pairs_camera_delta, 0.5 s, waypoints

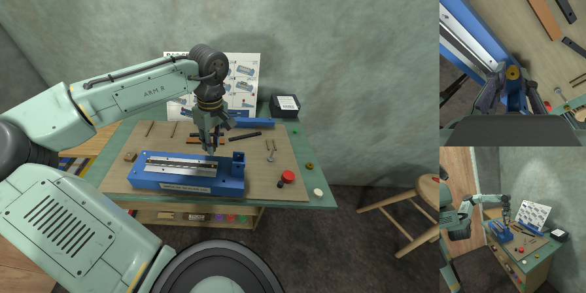R -24 -5 542, 0 69 73, 71 -51 48, 25. Base. Camera 520, 0 -69 -73

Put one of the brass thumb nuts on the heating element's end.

position x=-90 y=+15 z=-14 rotation rx=-0.5 ry=-28.7 rz=-30.3 grip=-5 | base forward=+0 left=+0 turn_left=+0.0
